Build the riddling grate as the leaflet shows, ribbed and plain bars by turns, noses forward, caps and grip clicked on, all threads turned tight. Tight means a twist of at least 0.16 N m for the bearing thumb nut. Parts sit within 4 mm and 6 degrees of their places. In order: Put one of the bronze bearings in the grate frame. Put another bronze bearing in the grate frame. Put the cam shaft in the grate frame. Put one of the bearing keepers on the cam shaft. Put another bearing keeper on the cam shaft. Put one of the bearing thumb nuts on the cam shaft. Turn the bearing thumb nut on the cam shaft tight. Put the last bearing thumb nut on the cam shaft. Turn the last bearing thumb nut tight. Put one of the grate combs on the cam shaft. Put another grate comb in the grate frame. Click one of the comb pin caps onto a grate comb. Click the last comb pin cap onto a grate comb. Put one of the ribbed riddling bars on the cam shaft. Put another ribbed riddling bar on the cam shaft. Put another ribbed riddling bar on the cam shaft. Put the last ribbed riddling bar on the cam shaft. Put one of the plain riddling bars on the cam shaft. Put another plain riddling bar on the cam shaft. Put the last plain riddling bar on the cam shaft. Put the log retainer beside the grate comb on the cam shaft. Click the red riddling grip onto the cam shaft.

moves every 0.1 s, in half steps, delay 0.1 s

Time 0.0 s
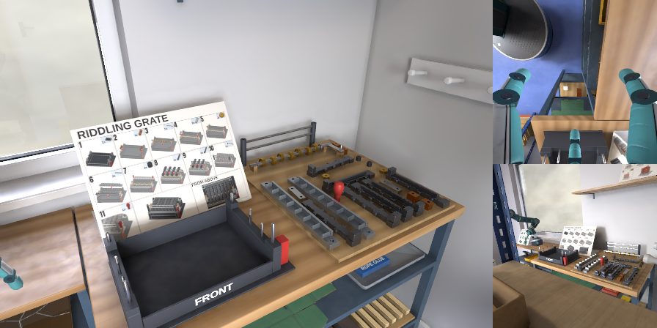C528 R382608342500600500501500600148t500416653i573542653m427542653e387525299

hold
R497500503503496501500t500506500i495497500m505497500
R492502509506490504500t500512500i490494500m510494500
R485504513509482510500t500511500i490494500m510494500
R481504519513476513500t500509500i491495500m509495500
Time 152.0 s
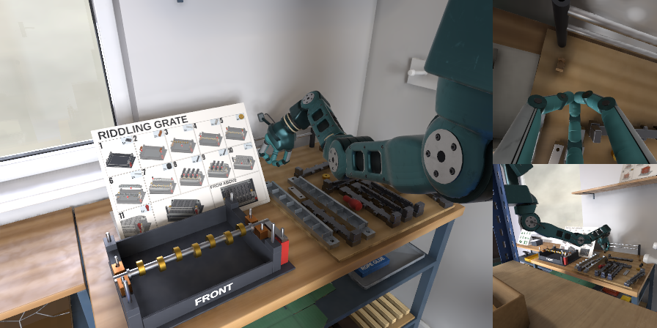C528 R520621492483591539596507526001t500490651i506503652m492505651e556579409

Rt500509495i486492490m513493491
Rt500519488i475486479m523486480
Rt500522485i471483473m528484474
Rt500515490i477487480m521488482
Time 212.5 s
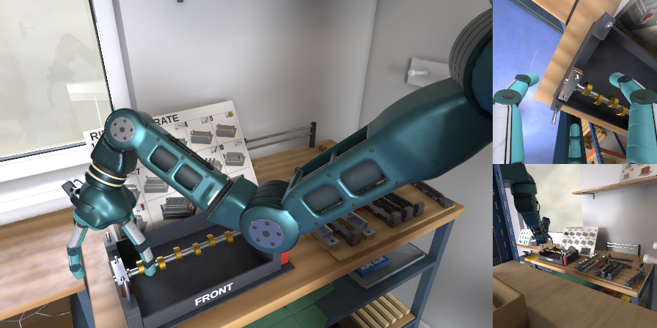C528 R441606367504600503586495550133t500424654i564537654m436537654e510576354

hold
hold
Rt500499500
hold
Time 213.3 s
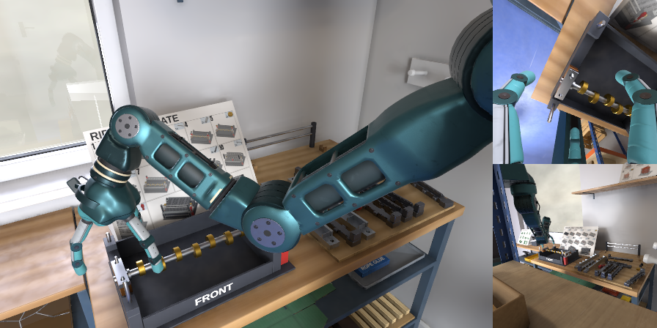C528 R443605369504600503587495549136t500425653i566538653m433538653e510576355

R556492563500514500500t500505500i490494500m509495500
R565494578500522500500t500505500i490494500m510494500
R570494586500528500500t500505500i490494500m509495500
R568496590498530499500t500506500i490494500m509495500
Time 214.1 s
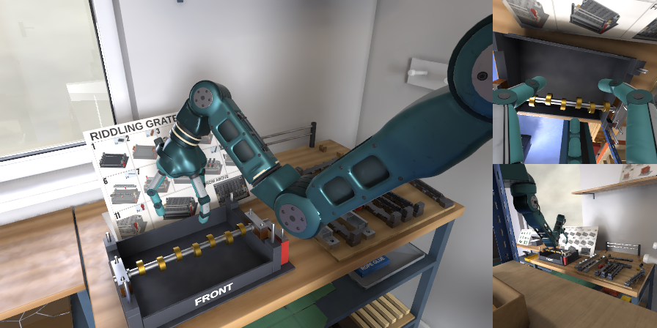C528 R469603403503600501599496516089t500441653i543525653m456526653e525581368

R566498594502532501500t500509500i489494500m510494500
R568498595502532501500t500508500i489494500m511494500
R570498591500532500500t500511500i489494500m511494500
R573498588500532500500t500512500i495497500m510494500
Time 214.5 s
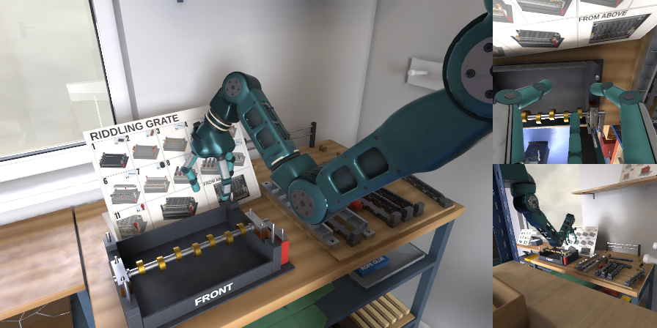C528 R483602422503600500600497493064t500452653i530518653m468519653e532581376

R577500585502532501500t500512500i495497500m505497500
R579500584502534501500t500513500m504498500
R583500579502534501500t500502499i496498499m504498499
R588500575502534501500t500505498i491495497m509495497
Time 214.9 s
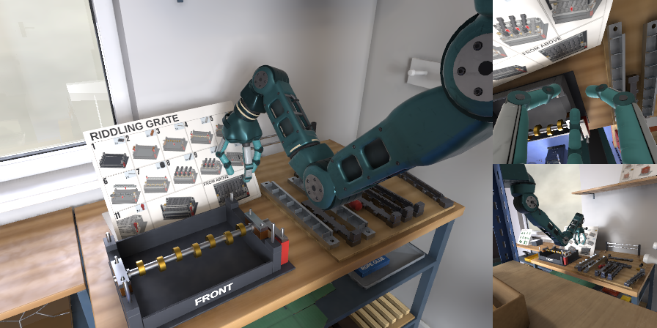C528 R499602440502600499595498469044t500467653i525514653m475514653e539579384

R590502569500532500500t500504500i499500500m501500500
R593504568502534501500t500506500i496498499m503498499
R594506564502534501500t500508498i493496497m507496497
R598508561502534501500t500501500i503502501m497502501
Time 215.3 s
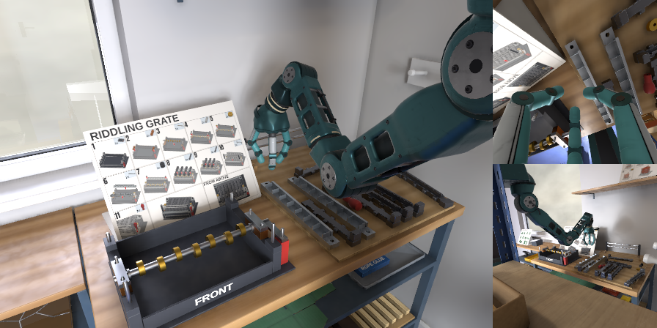C528 R518603454501600499585499447034t500472652i520512652m479512652e548577390

R598508560502532501500
R597512559503532499500
R596516561503534499500
R594520560500534500500
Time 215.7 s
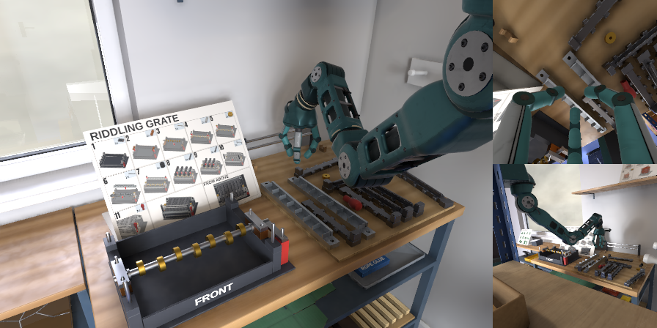C528 R538605467500600500570499429038t500472652i523513652m477513653e557575394

R591526561502530501500
R586534559502522501500
R573542553503516499500
R552548542503512499500
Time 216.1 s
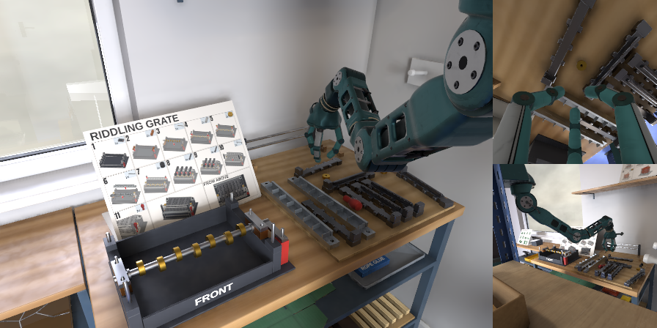C528 R557611479500600499555500416039t500472652i524514653m476514653e566570400

R532550527
R514542513
R504528506
R499514502
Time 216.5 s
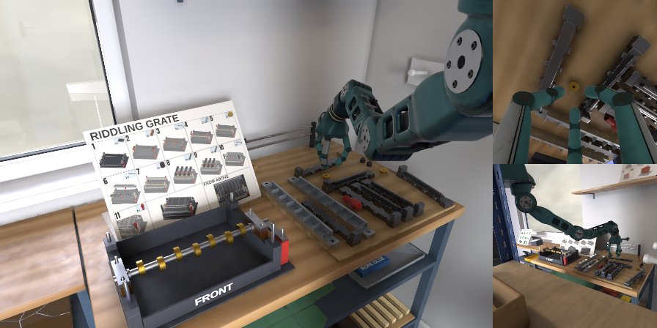C528 R563620484500600500551500414039t500472652i524514653m476514653e570565403

R498504499500502500500
hold
hold
R500500500
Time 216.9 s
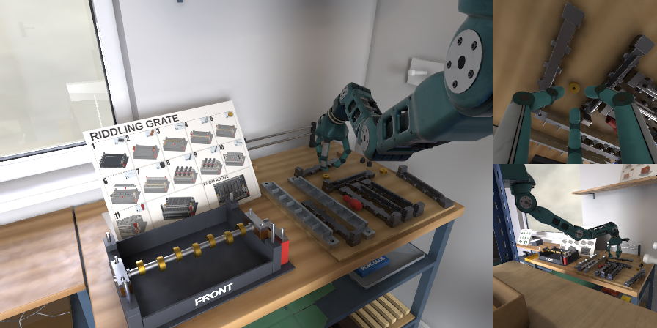C528 R563621484500600500550500414039t500472652i524514653m476514653e570565403

R500504500
R497514501
R496522500500498500500
R496530500
R498536499
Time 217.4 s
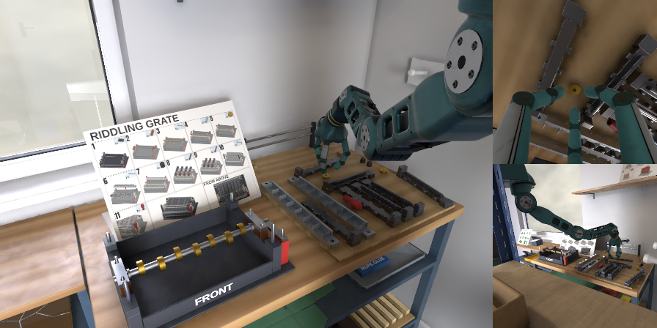C528 R563624484500600500551500414039t500472652i524514653m476514653e569565403

R498534499
R498528499
R500520500
R500514500
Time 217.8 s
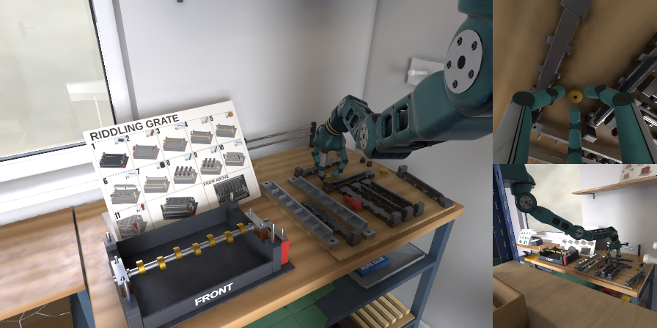C528 R562631484500600500551500414039t500472652i524514653m476514653e569564404

hold
hold
Rt500502500i498499500m502499500
Rt500507500i493496500m507496500
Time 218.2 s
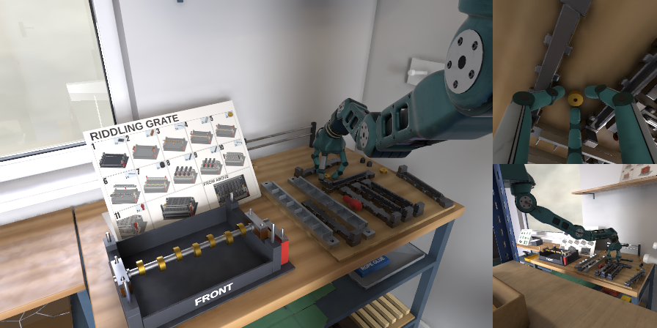C528 R562632484500600500551500414039t500472652i524514653m476514653e569564404

Rt500511500i489494500m511494500
Rt500511500m510494500
Rt500503499i495497498m505497498
Rt500506497i491495495m509495495
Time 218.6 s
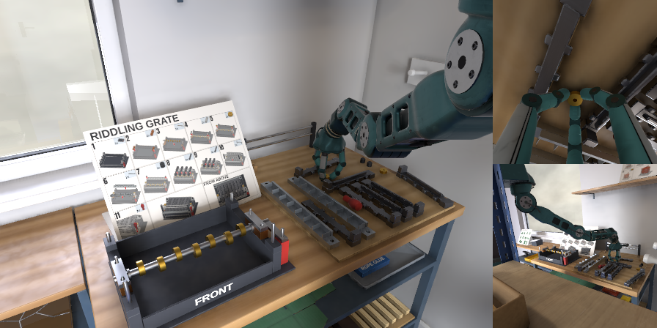C528 R562632484500600500551500414021t500482653i516509653m484509653e569564404

Rt500510495i486492492m513492492
hold
hold
hold
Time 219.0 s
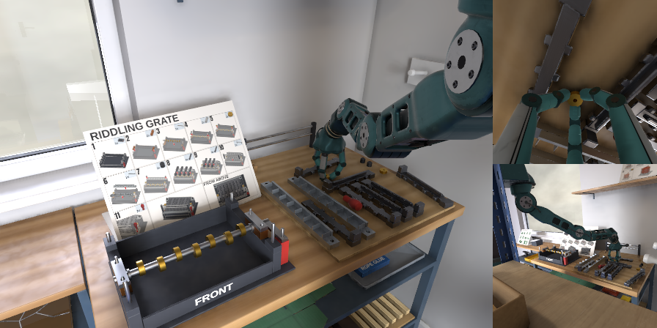C528 R562632484500600500551500414019t500482652i516509652m485509652e569564404

R500488500
R500472500
R497452497502498501500
R489436489500494500500
R472426475500484500500
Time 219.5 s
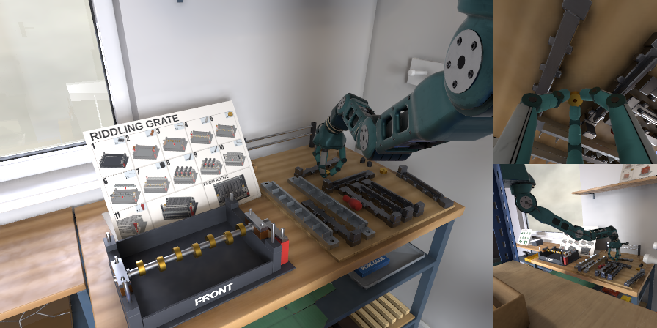C528 R562627484500600500552501414019t500482652i516509652m485509652e569566403

R454424461500474500500
R437434445498464499500
R425446435498458499500
R421460429498454499500
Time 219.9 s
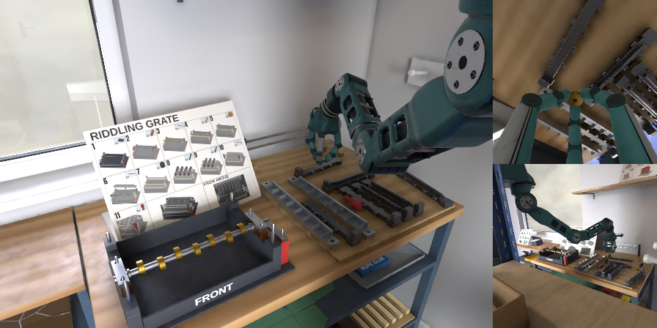C528 R554612477500600501565501424019t500482652i516509652m485509652e566571399

R419468426498452499500
R415474424497452501500
R413480424497452501500
R413486424497452501500
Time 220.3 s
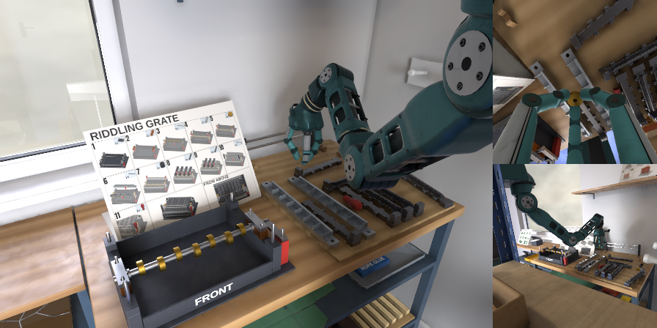C528 R537605462500600501586500450019t500482652i516509652m485509652e559576393

R412490425498452499500
R412490425498452499500
R412492425497452501500
R409494428497452501500
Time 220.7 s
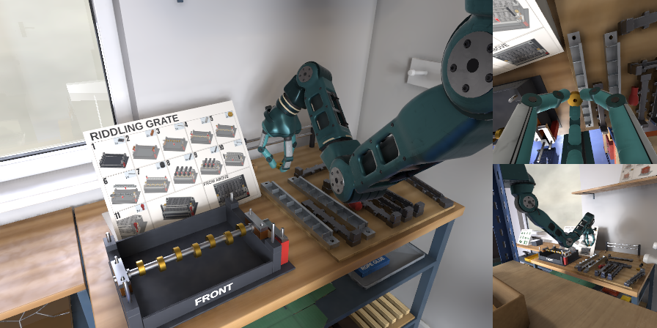C528 R519602446501600501598499481019t500482652i516509652m485509652e551579388

R405496433499452502500
R402498439501454503500
R401500442503454503500
R401500442503456503500
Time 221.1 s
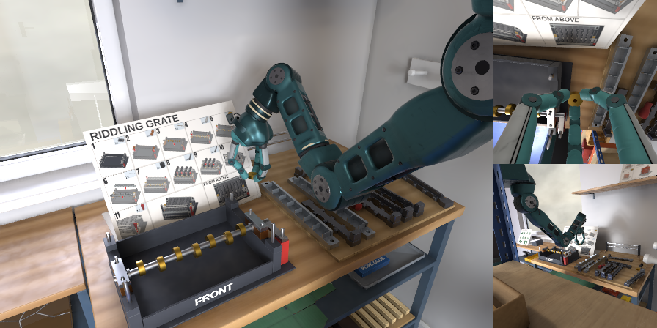C528 R500602432500600501599500516019t500482652i516509652m485509652e542580384

R402500440503456503500
R405500437502456501500
R409500433502456501500t500509495i487491492m511494494
R413500428500456500500
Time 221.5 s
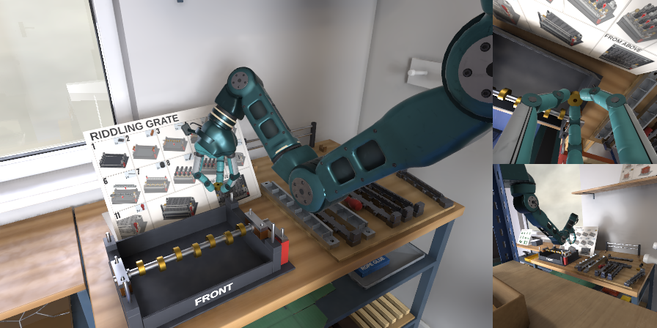C528 R479602420498600503589500546019t500482652i516509652m485509652e531577380

R415502424500456500500i487491493
R415500424498456499500
R416502423498456499500
R419502420497456497500
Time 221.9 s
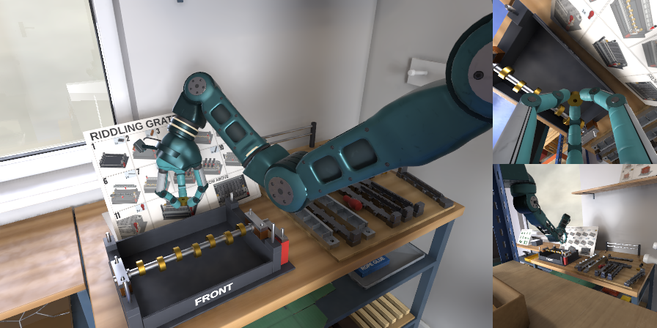C528 R461602404498600503570500572019t500482651i515509652m485509652e519573376

R423504415497456497500
R433504413499460497500
R445506411498466499500
R453506421498478499500i487491493
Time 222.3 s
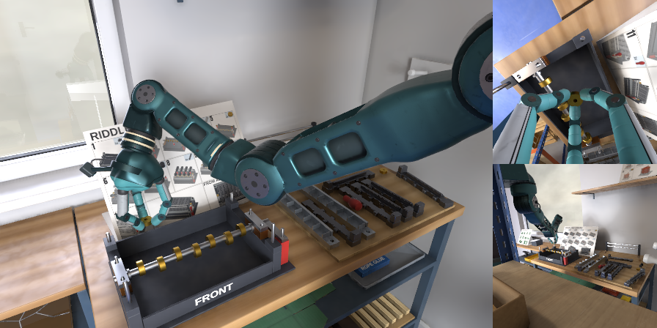C528 R445603387500600501544499590019t500483651i516509652m485509652e507565370

R460508437499488502500i487491493m512494494
R472512460i487491493m512494494
R482516475i487491492m512494494
R493512491500500500500i487491492m511495494
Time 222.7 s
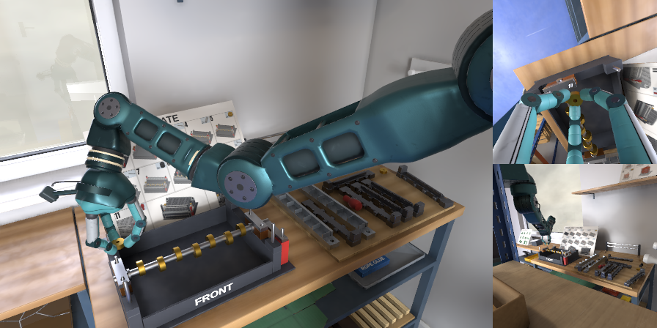C528 R437605373500600501534499594019t500482651i516509652m485509652e501562363

Ri487491492m512495494
R500500500i487491493m512495494
Ri488491493m512495494
Ri488491493m512495494
R500502500i487491493m512495494
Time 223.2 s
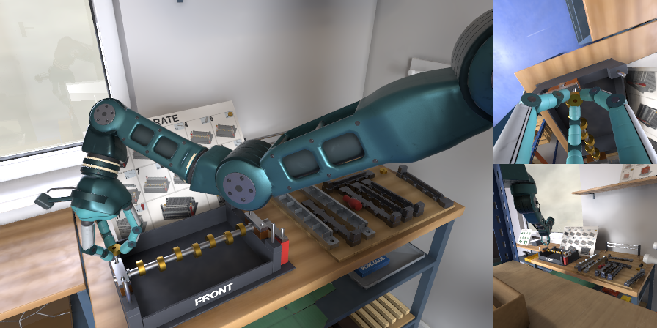C528 R436607372500600501534499594019t500482651i515509652m485509652e501562362

R498506499497500501500i487491493m512495494
R500510500i487491493m512495494
R499510502i487491493m512495494
R500510500i487491493m512495494
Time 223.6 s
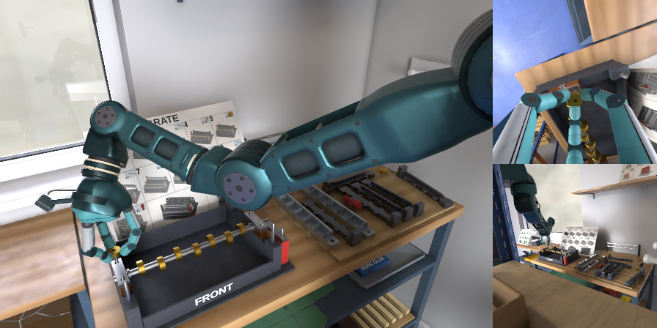C528 R435608372500600500534501594019t500482651i515509652m485509652e501562362

R500508500i487491493m512495494
R500510500i487491493m512495495
R500510500i487491493m512495495
R500510500i487491493m512495495
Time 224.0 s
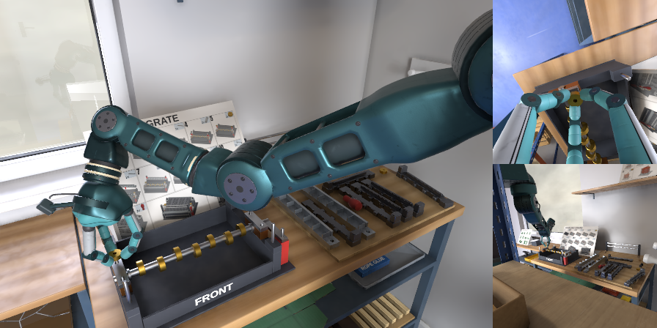C528 R435610372500600500534501594019t500483651i515509652m485509652e501562362

R500508500i487491493m512495494
R500506500i488491493m512495494
Ri488491493m512495494
Ri488491493m512495494
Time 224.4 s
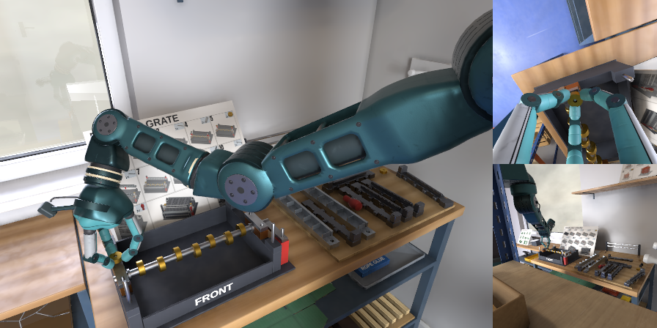C528 R435611371500600500534500594019t500482651i515509652m485509652e501563362

Ri488491493m512495494
R499502502500502500500t501511495i485489491m514493492
R499500502500512500500t501513494i483488490m517492491
R498498504501528498500i483488489m517492491
R498498504503560499500i483488489m517492491
R498498504502592501500i483488489m517492491
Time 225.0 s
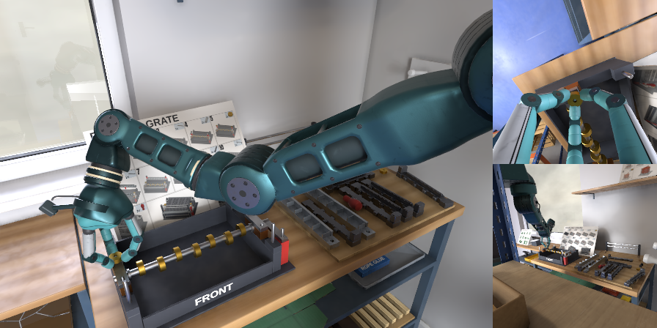C528 R435611372500600500542500591018t500482651i515509652m485509652e502564362

R498498504501612503500i483488490m517492491
R498498504499616502500t500510496i487491493m513494494
R498498504502616501500t500503499i496497498m505498498
R498498504502600501500t500499500i501500500m499500500
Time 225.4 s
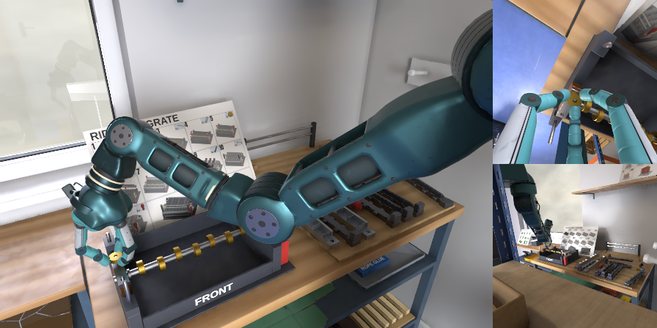C528 R435611371501600500592500540019t500482651i515509652m485509652e509575356

R499498502502522501500t500499500i501501500
R501500503500438500500t500498500i501501500m499501500
R501500503500394500500i502501499m499500499
R499500502500384500500t500498500
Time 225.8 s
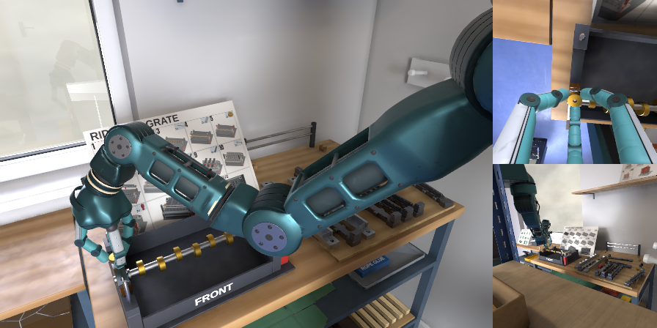C528 R435611372501600500598499521023t500480652i517510652m482510653e510576354

R499500497498382499500t500499499i501501500
R499500497498382499500t500499500i499500501m499500500
R500498500497386501500t500499500i498499501
R500498500497394501500t500498501i497498501
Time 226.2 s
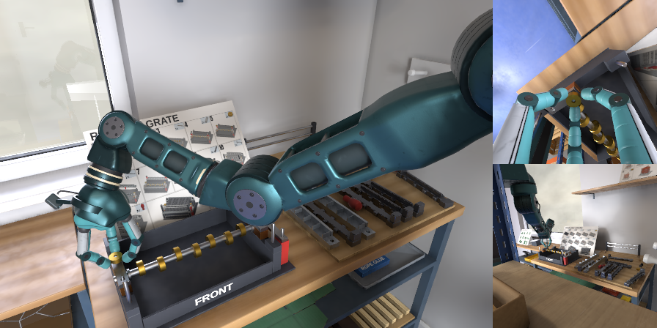C528 R435611372501600501551499586026t500478651i518510652m482511652e503566361

R500498500498432499500i496498501
R501498498498478499500t500501500i498499499m502499500
R501500498500536500500t500508497i491495495m509495496
R500500500500584500500t500514495i485491490m516491492
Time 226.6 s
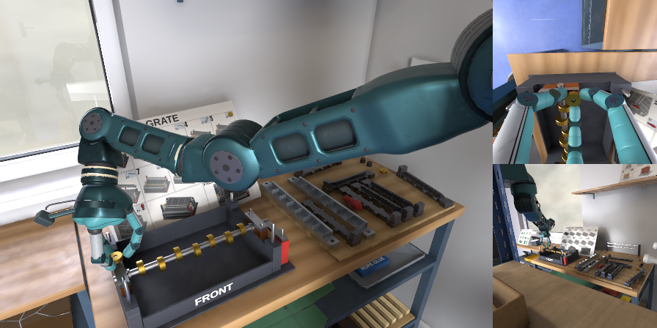C528 R435611372500600500503500600025t500477652i515509653m482511652e497554364

R503500499500608500500t500514494i483490489m518490490
R503500499500614500500
R503500499500616500500
R501498498501616503500t500509496i487493493m514492493
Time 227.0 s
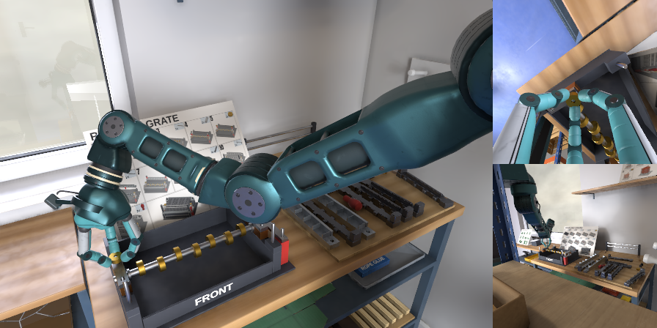C528 R435611372501600500565499576018t500481651i513508651m484509651e505569360

R501498498502616501500t500503499i495497498m505497498
R499498497502606501500t500499500i501500500m499500500
R499498497502534501500t500499500
R498500499502448501500t500498500i501501500m499501500
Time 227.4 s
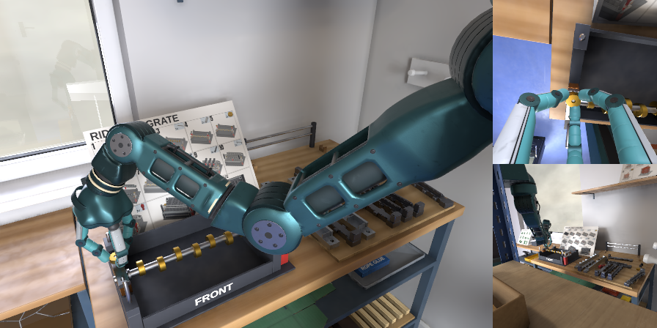C528 R435611372501600499600499505020t500480651i514508652m483510652e511577353

R497500501502396501500i500500499
R499500502500384500500
R499498502498382499500t500501499m500500499
R500498500498384499500t500500501i502501501m501500501
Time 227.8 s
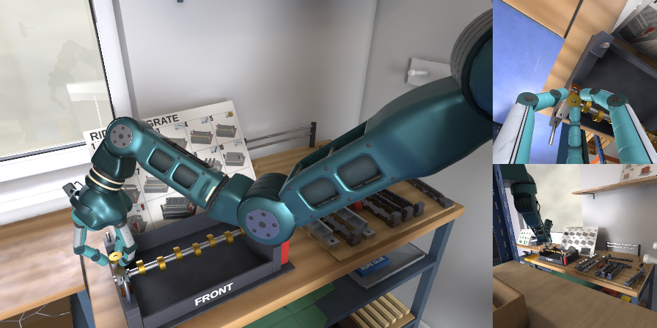C528 R435611372501600501582499557024t500479651i516509651m482510652e508573358

R498500499497386501500t500498501m503499501
R499500502500392500500t500497501
R500498500500428500500m504498500
R501498498498474499500t500503499i497499499m503498498
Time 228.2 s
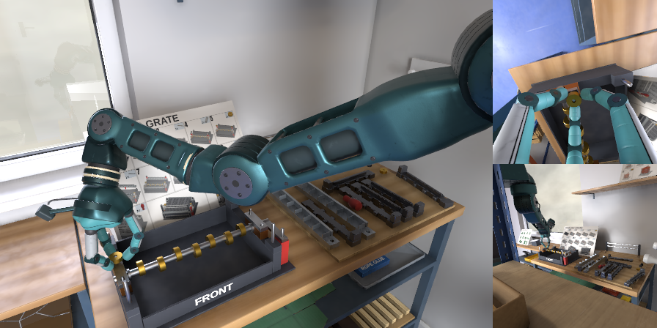C528 R435611372500600501516499599025t500477652i517510652m483510653e498558363

R500500500498532499500t500509497i490494496m510494495
R499500502500580500500t500515494i483490491m516491490
R500500500502606501500t500514494i483490490m518490489
R501498498501614503500t500511495i487493492m516491490
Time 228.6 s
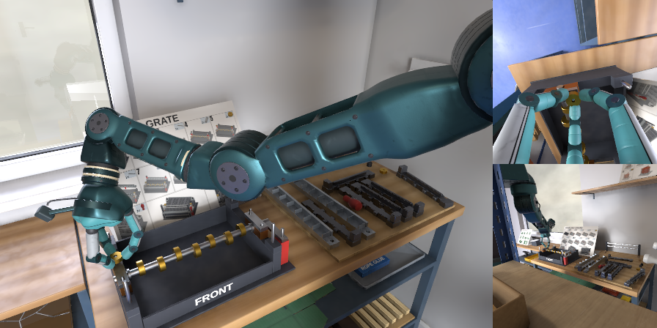C528 R435611372501600500529499596019t500480651i514508651m485509652e500561363

R499498497501616503500t500513495i486492492m517490490
R499498497499616502500t500511495i488493493m515491491
R498498499500614500500t500504498i495497497m506496497
R496498498502610501500t500499500i501500500m499500500
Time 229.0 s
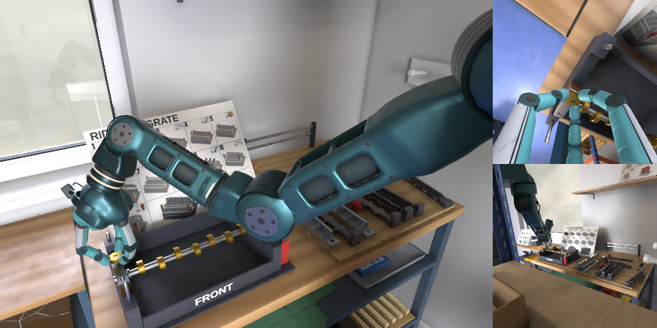C528 R436611372501600500590499544018t500481651i513508651m486508652e509574357

R496498500502542501500t500499500
R497500501502454501500t500498500i501501500m499501500
R499500502500398500500
R499502502500384500500
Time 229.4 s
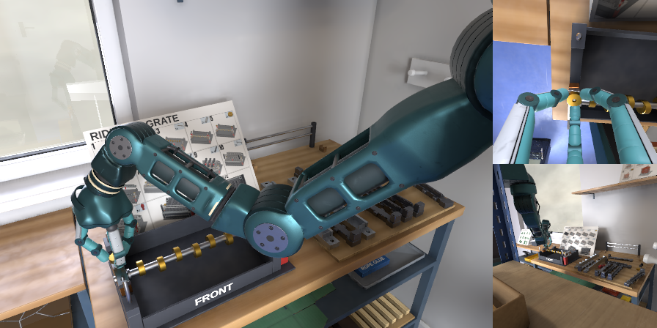C528 R435611372500600500599500517023t500479651i516509652m483510652e511577354

R499500502500382500500t500501500m501500499
R500500500500382500500t500499501i501500501m500500499
R500498500498384499500t500502501i498499501m500500501
R500498500499390497500t500503501m499501501
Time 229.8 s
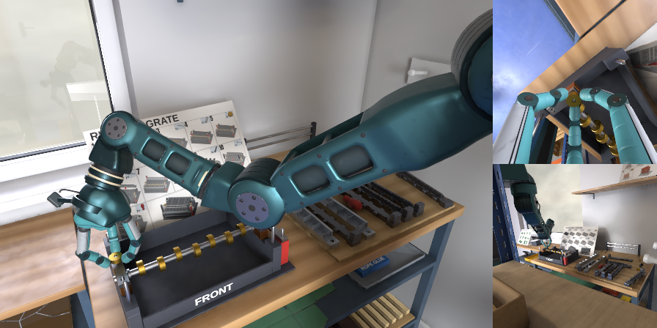C528 R435611372500600501554499584023t500479651i516509651m483510652e504567361

R500498500498422499500i497498500
R501500498498468499500t500503499i496498498m505497498
R502500501500526500500t500508496i489494494m512493494
R502500501500576500500t500509495i488493493m513492493
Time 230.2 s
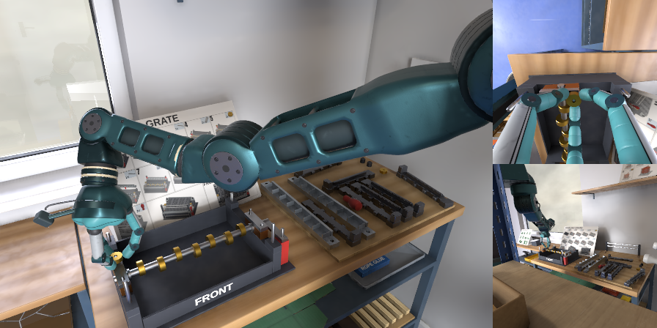C528 R435611372500600500503500600022t500480653i515509653m482510653e496554364

R502500501500604500500t500508496i489494494m511494494
R503498499500614500500t500509495i488493493m511493494
R501498498500616500500t500511495i487492492m513492493
R501498498501616503500
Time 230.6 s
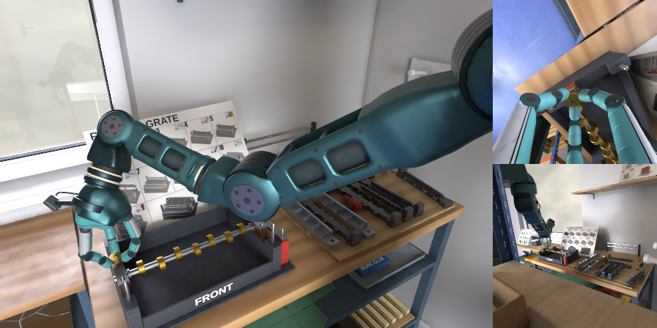C528 R435611372501600500562499578019t500481652i513508651m485509652e505568360

R499498497501616503500t500505498i494496497m506497497
R499498497501614503500t500499500i501500500m499500500
R496498498500550500500t500498500i501501500
R498498499500460500500t500498500i501501500m499501500
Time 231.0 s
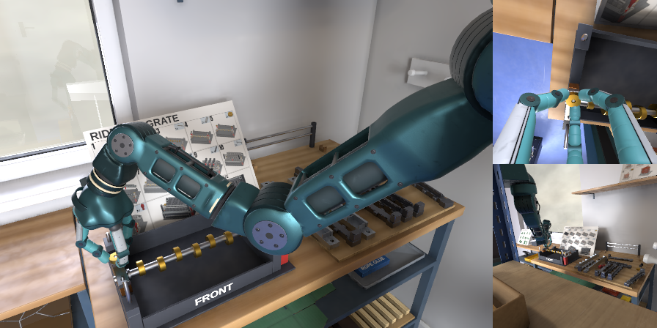C528 R436611372500600500600500507020t500480652i514508652m484509652e511577353

R497500501501402498500t500498500i501500500m499501500
R499500502500386500500t500499500i500500499
R499500502500384500500
R500500500500382500500t500499501i500500501m499500501
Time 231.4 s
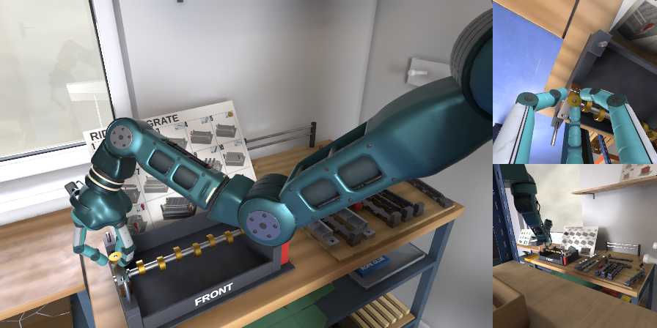C528 R435611372501600501585499553025t500478652i516509652m482511652e508573357

R500500500498384499500t500503501i498499501m499500500
R500498500498388499500
R500498500498420499500t500505500i497498500
Rt500504498i496498498m505497498
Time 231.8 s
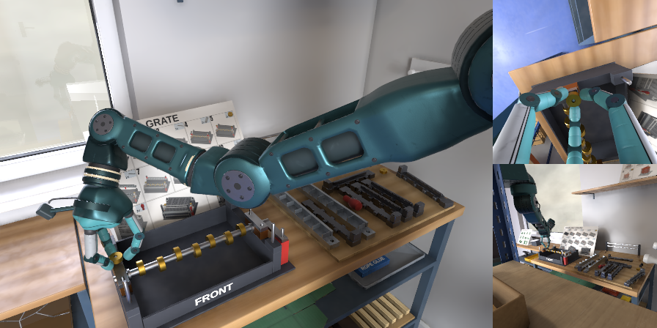C528 R435611372500600501519499598024t500479653i515509653m481511652e499559363

R502500501500520500500t500508496i489494494m512493495
R502498501500570500500t500513493i482490489m518490491
R502498501500602500500t500512494i485491491m515492493
R502498501500614500500t500510495i487493493m511493494
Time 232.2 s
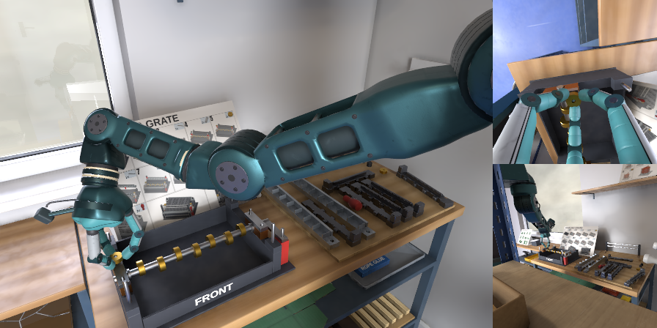C528 R435611372500600501524499597019t500481652i513508652m484509651e500560363

R501498498499616502500t500512494i486492491m513493493
R501498498501616503500t500513494i485491491m514492492
R501498498502616501500t500506498i493496496m507496497
R499498497502616501500t500499500i500500501m500500501
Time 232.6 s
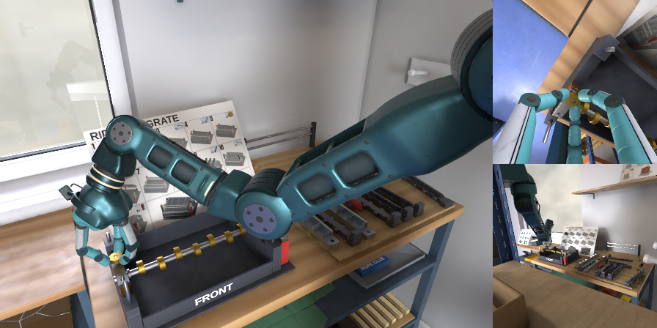C528 R435611372501600500588499548018t500481652i513507651m484509651e509574357

R496498498501588503500t500499500i501501500m499500500
R496498498501542503500t500498500i501501500m499501500
Rt500497500i501501499m499501499
Rt500498500
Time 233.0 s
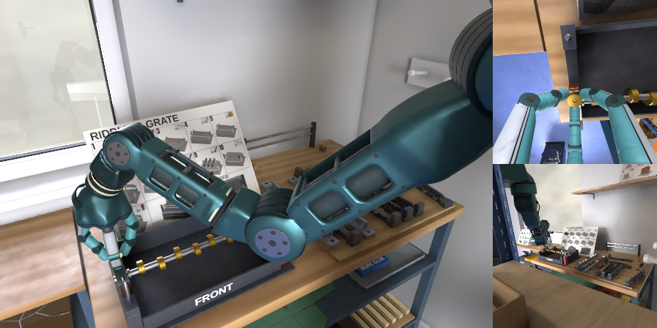C528 R435611372499600500600501490023t500480652i516509653m482511652e511578352

Ri500500499
R502500501501472498500m500500499
R502500501499426497500
R502500501498394499500
